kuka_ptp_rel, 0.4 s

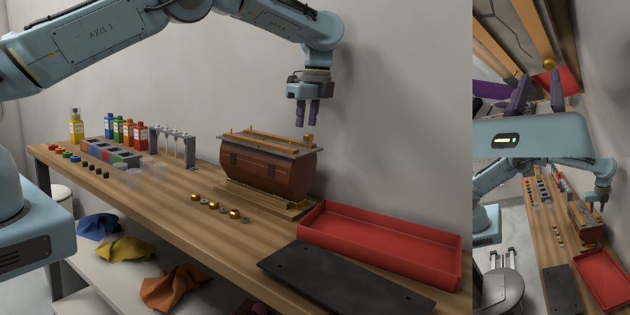R joints 25 54 4 50 -30 90 52, 681 -262 219, 0 1 -100, 99 -17 0, 34. Torso joints 540. Base. Camera -27 -654 350, 72 63 -28, 67 -74 5

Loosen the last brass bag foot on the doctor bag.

PTP_REL {A1 -0.21, A2 2.74, A3 -0.19, A4 -0.66, A5 0.95, A6 -2.27, A7 1.64}
